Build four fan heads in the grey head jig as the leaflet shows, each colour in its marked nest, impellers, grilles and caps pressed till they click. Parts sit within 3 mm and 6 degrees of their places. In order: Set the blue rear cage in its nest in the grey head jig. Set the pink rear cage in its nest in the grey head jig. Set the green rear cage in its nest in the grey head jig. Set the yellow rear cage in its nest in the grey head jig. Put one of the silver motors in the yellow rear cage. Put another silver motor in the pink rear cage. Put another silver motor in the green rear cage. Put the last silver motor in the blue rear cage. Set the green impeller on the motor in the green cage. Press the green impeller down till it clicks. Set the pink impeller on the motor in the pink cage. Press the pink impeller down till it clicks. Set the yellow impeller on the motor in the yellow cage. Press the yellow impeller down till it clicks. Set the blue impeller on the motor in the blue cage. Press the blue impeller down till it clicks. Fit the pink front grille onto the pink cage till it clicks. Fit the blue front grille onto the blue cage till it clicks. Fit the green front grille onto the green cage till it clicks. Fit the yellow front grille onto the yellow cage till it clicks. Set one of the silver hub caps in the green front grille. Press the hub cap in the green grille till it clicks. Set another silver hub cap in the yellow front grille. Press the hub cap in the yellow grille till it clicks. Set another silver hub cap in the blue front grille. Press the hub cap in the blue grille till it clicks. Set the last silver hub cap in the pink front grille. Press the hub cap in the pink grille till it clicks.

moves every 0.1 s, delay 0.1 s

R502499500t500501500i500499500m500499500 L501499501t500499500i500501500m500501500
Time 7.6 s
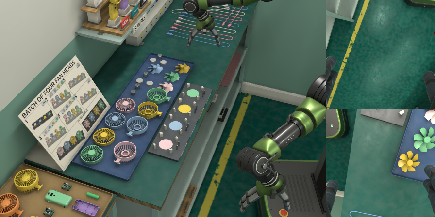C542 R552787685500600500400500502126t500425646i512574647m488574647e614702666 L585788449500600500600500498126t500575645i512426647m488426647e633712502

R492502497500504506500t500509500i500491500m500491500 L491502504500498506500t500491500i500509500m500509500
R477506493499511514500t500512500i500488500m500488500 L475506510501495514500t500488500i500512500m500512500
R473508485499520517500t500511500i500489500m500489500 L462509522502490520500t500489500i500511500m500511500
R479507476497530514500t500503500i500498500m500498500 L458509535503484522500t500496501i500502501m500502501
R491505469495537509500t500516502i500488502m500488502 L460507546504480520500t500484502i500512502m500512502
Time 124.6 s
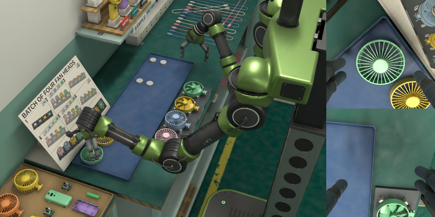C542 R541804682500600499598500481102t500440645i512559646m488559646e592802620 L427819541500600500459500591103t500560646i512440646m488440646e514789503

hold
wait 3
R500499498 L500499499
hold
hold
hold
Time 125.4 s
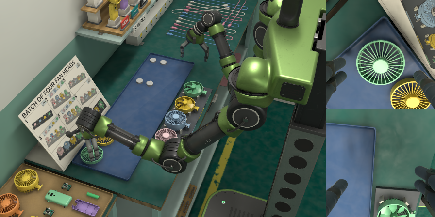C542 R540804682500600500598500481102t500440645i512559646m488559646e592802620 L427819541500600500459500591103t500560646i512440646m488440646e514789503

hold
L502512500
L503524501
L503530501
L502527500
L501518500
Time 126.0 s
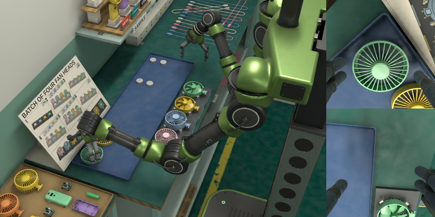C542 R540804682500600500598500481102t500440645i512559646m488559646e592802620 L427826541500600500459500591103t500560646i512440646m488440646e516790503

hold
hold
hold
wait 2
Lt500496500i500507501m500506501
hold
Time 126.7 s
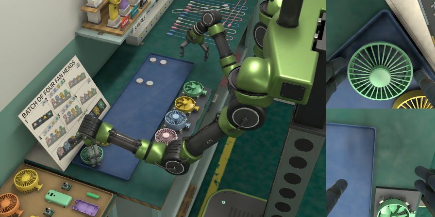C542 R540804682500600500598500481102t500440645i512559646m488559646e592802620 L427829541500600500459500591103t500560646i512440646m488440646e516790503

Lt500496500m500505500
Lt500496500i500505500m500504500
Lt500496500i500504500m500504500
Lt500496500i500504500m500504500
Lt500501500i500499500m500504500
Lt500495500i500504500m500503500
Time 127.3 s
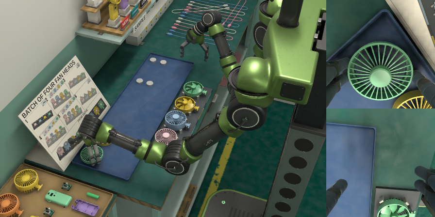C542 R540804682500600500598500481102t500440645i512559646m488559646e592802620 L427829541500600500459500591090t500555646i512448647m488448647e516790503

Lt500484500i500512500m500510500
Lt500473499i500519500m500518500
L501496499t500472498i500521499m500521499
L501489499t500472497i500524499m500523499
L501476500
L502459501
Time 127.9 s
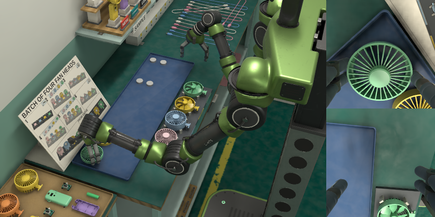C542 R540804682500600500598500481102t500440645i512559646m488559646e592802620 L427826541500600500460500591086t500551645i512449647m488448647e516790503

L513450510500502500500
L531450526500506500500
L549460543499510500500
L562473554499512500500
L568484559500514500500
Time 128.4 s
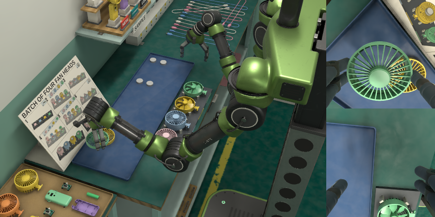C542 R540804682500600500598500481102t500440645i512559646m488559646e592802620 L439810552499600500467500594086t500551645i512449647m488448647e518791508

L571491561500514499500
L571493562500514499500
L572494562500514499500
L572494562500514499500
L572494561501515499500
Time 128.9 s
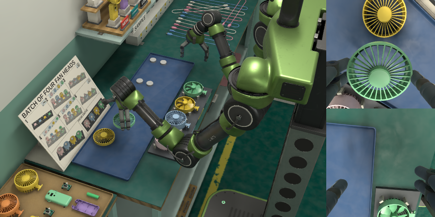C542 R540804682500600500598500481102t500440645i512559646m488559646e592802620 L466807576499600499485501599086t500551645i512449647m488448647e530795516

L571493561501515499500
L571494561501514499500
L571494561500514500500
L571494561500514500500
L572494562501514500500
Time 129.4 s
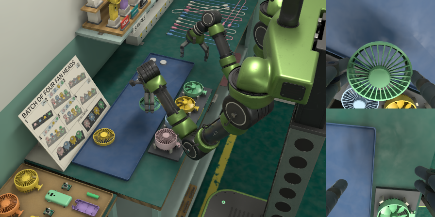C542 R540804682500600500598500481102t500440645i512559646m488559646e592802620 L493805601499600499504501600086t500551645i512449647m488448647e538794526

L572494562501514499500
L572494562501514499500
L572496561501515499500
L570501560501514500500
L569509559501514500500
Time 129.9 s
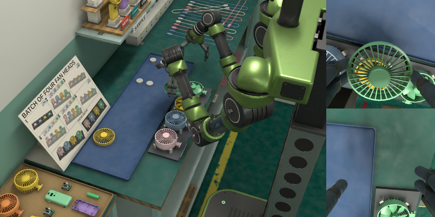C542 R540804682500600500598500481102t500440645i512559646m488559646e592802619 L520803625500600499523501597086t500551645i512449647m488448647e546790539

L562517552501512500500
L550522542501510500500
L534521528501507500500
L519514515
hold
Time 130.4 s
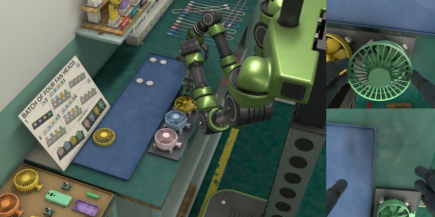C542 R540804682500600500598500481102t500440645i512559646m488559646e592802619 L538811641499600499535501594086t500551645i512449647m488448647e553786547

L503502501
hold
hold
hold
L500504500
L501510501
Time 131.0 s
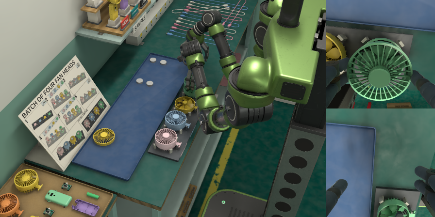C542 R540804682500600500598500481102t500440645i512559646m488559646e592802619 L539811642499600500536500593086t500551645i512449647m488448647e553786547

L501515501
L501516500
L500516499
L500514499
L500513498
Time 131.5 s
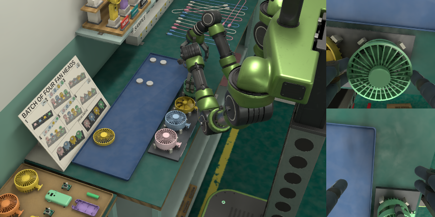C542 R540804682500600500598500481102t500440645i512559646m488559646e592802619 L539817642499600500536500593086t500551645i512449647m488448647e553787546

L501512498
L501511498
L501513498
L501513498
L501513498
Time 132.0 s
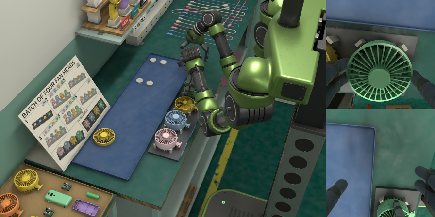C542 R541804681500600500598500481102t500440645i512559646m488559646e592801619 L539819642499600501536500593086t500551645i512448646m488448646e553787545

hold
L500512498
hold
hold
Rt500509500i500491500m500491500 L500505498t500487500i500512501m500512501
Rt500513500i500487500m500487500 L500500498t500501500i500501500m500501500
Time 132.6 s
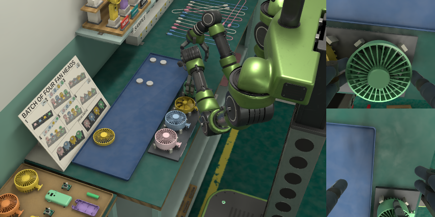C542 R541804682500600500598500481099t500441645i512558646m488558646e592801620 L539819643499600500536500593086t500550645i512447646m488447646e553787546

Rt500512500i500487500m500487500 L500499499t500502500i500499500m500499500
Rt500512500i500488500m500487500 Lt500502500i500498500m500498500
Rt500512500i500488500m500488500 L501497499t500503500i500497500m500497500
R500499499t500512500i500488500m500488500 L501495498t500509500i500493500m500493500
R490502504501497500500t500512500i500488500m500488500 L501487498
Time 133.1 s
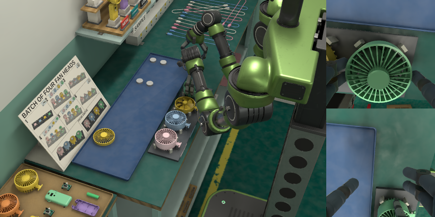C542 R540804682500600500598500481059t500461645i512538646m488538646e592802620 L539819643499600500536500593096t500556645i512443646m488443646e553787546

R478506511500493500500t500503500i500498500m500497500 L501478498t500505500i500498500m500497500
R466509518500489500500t500511498i500492499m500491499 L500466499m500501500
R457511522500486500500t500501500i500499500m500499500 L496457497t500500501
R450514526501483500500t500510498i500492499m500492499 L481454486
R444515529501481500500t500499501i500498501m500499501 L463457471
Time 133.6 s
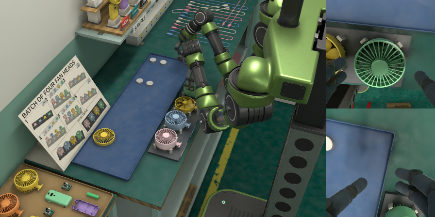C542 R528808689501600500600499495041t500471645i512530646m488529646e585798626 L537807642499600500536500593103t500561645i512441646m488441646e552785548

R436518534501478501500t500506499i500495499m500495499 L446472458
R429519537500476501500t500497501i500501500m500501500 L435487450
R427520539500476501500i500501500 L432499448
R427519539500476501500 L432505448
R437517534501479501500m500502501 L432507448
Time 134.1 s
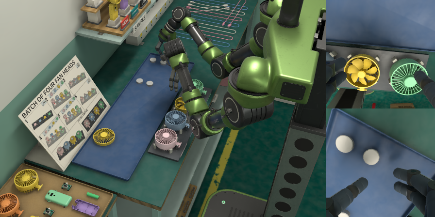C542 R502816703501600499597499525039t500471645i512528646m488528646e569783642 L514801625500600500536500593103t500561646i512441646m488441646e542788540

R448513527501483502500 L431507446
R466508517501488502500 L430508445
L429508444
R493500503501497501500 L429508445
L428507445
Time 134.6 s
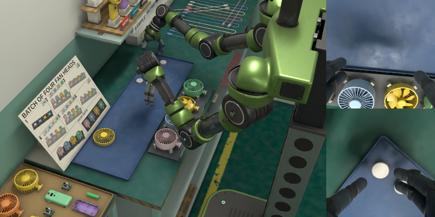C542 R488820710500600499592500540041t500471645i512528646m488529647e559768651 L487805604500600500536500593103t500561646i512441646m488441646e532789530

R500499499 L428507445
L428508445
L428508444
L428509444
L430514446500500500500
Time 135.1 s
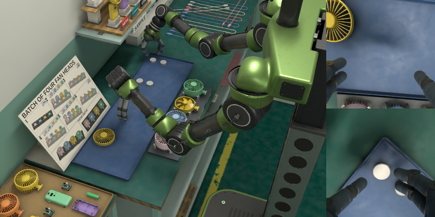C542 R487820711500600500591500541041t500471645i512528646m488529647e559768651 L459808583500600500536500593103t500561646i512441646m488441646e519786522

L434522448
L445527456
L458529466
L474522478
L487513488
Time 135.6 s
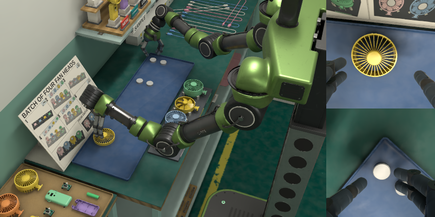C542 R487820711500600500591500540041t500471645i512528646m488529647e559768651 L438817568501600500536500593103t500561646i512441646m488441646e509781516

hold
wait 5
R501498498
hold
R501498498
hold
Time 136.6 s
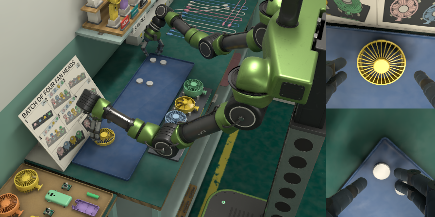C542 R488820710500600500591500540041t500471645i512528646m488529647e559768651 L437819566500600500536500593103t500561646i512441646m488441646e508781515

hold
L501512500
L502523501
L503529501
L502527500
L502518499500500500500
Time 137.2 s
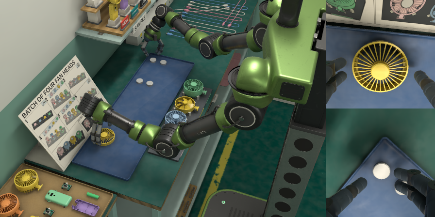C542 R488820710500600500591500540041t500471645i512528646m488529647e559768651 L437826567500600500536500593103t500561646i512441646m488441646e509782515

hold
hold
hold
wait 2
Lt500495500i500506501m500506501
hold
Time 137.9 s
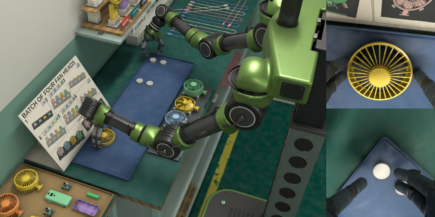C542 R488820710500600500591500540041t500471645i512528646m488529647e559768651 L437829567500600500536500593103t500561646i512441646m488441646e510782515

Li500506500m500506500
Lt500495500i500504500m500505500
Lt500495500i500504500m500504500
Li500505500m500505500
Lt500499500i500501500m500501500
Lt500490500i500508500m500508500
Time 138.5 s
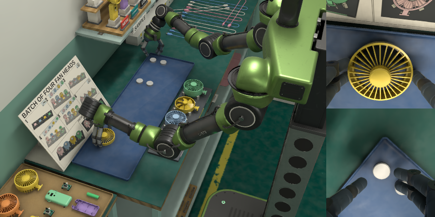C542 R488820710500600500591500540041t500471645i512528646m488529647e559768651 L437829567500600500536500593088t500553645i512449647m488449646e510782515

Lt500478499i500515500m500516500
Lt500471498i500521499m500522499
L501496499t500473498
L501489499t500472497i500524498m500524498
L510483504
L525479512500501500500i500524499
L545479522
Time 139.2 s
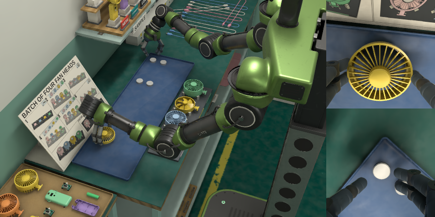C542 R487820710500600500591500540041t500471645i512528646m488529647e559768651 L440825568500600500536500593086t500551645i512449646m488449646e511783515

L562479530500502500500
L573479535500502500500
L579480538500502500500
L581480539500502499500
L581480539500502499500
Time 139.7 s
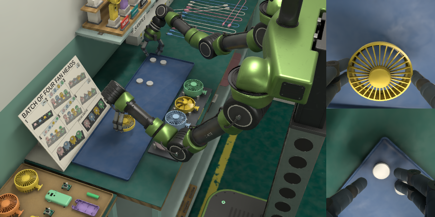C542 R488820710500600500591500540041t500471645i512528646m488529647e559768651 L466817582499600500538501592086t500551645i512449646m488449646e526792519

L581481539500503499500
L582482539
L583486540500503499500
L583490540
L583495540501502499500
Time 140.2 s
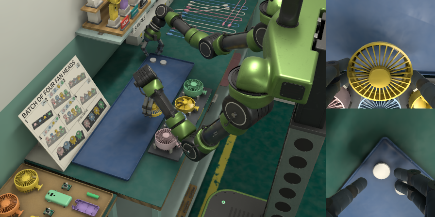C542 R488820710500600500591500540041t500471645i512528646m488529647e559768651 L497811598500600499541501591086t500551645i512449646m488449646e539796524

L583497540501502500500
L576499536501502500500
L564500530
L546499521501502499500
L527499512
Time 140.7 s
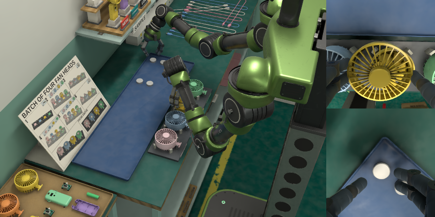C542 R488820710500600500591500540041t500471645i512528646m488529647e559768651 L524811612500600499544501590086t500551645i512449646m488449646e550797528

hold
L504499501500500500500
L502499499500500500500
hold
hold
hold
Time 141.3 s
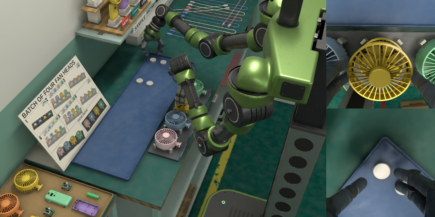C542 R488820710500600500591500540041t500471645i512528646m488529647e559768651 L528811613500600500544500590086t500551645i512449646m488449646e550797528

R501511499 L500506500
R501522499 L500512501
R501529499 L500518501
R501527499 L500519500
R501518499 L500517500
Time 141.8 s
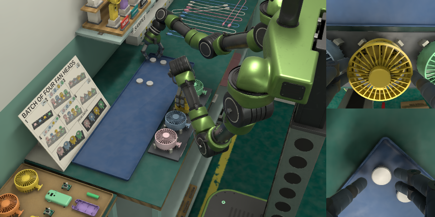C542 R488827711500600500591500541041t500471645i512528646m488529647e559768651 L527815614500600499544500590086t500551645i512449646m488449646e551797527

L501515499
L501513499
L501512498
L500511499
L500514499
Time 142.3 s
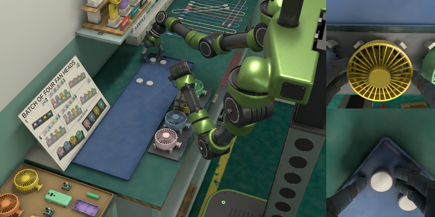C542 R488829711500600500591500541041t500471645i512528646m488529647e559767651 L528819614500600500544500590086t500551645i512449646m488449646e552798526

hold
L500513498
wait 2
Rt500505500i500496500m500495500 L500506498t500486500i500512500m500512501
L500501499t500500501i500500501m500500501
Ri500496500 L500500499t500501500i500499500m500499500
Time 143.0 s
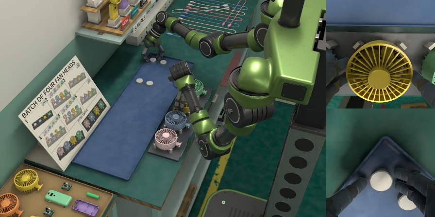C542 R488829710500600500591500541038t500472645i512527646m488529647e559767651 L527820614500600500544500590087t500552644i512448646m488448645e552798526

Rt500505500i500496500m500495500 Lt500502500i500498500m500498500
Ri500496500m500495500 L501498499t500503500i500497500m500497500
Rt500505500i500496500m500495500 L501495499t500508500i500493500m500493500
Rt500501500i500501500m500494500 L501490499t500508500
R501500498t500499500i500501500m500494500 L500483499t500505500i500497500m500497500
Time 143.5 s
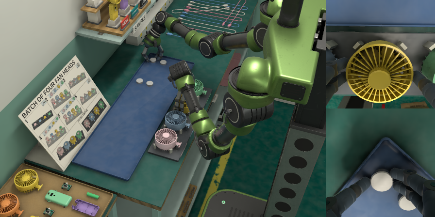C542 R487829711500600500591500541030t500477646i512523647m488525647e559767651 L527819614500600499544500590099t500558645i512442646m488442646e552798526

R501495498t500499500m500494500 L500475499t500501501m500500501
R501488497t500503499i500498500m500498499 L499467498
R504480494500501500500t500508498i500495499m500497499 L492459493500498500500
R508474488500502500500t500507498i500497499m500499499 L483453485500496500500
R518475475500504500500t500504499 L465459470500492500500
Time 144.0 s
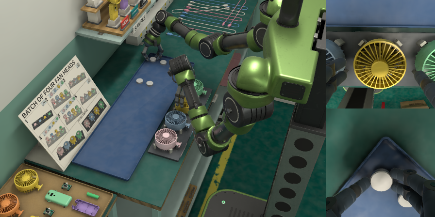C542 R488826710500600500592500540028t500477645i512523647m488523647e560770650 L526808613500600500543500590103t500561646i512441646m488441647e549796530

R528478461500507500500m500497499 L449468457500488500500
R538482447500509500500t500504499i500496499m500496498 L436479447500485500500
R545482437500511500500m500495499 L431486443500484500500
R550482431500512500500t500505499i500495499 L428490441499483500500
R552481429500513500500 L428491441499483501500
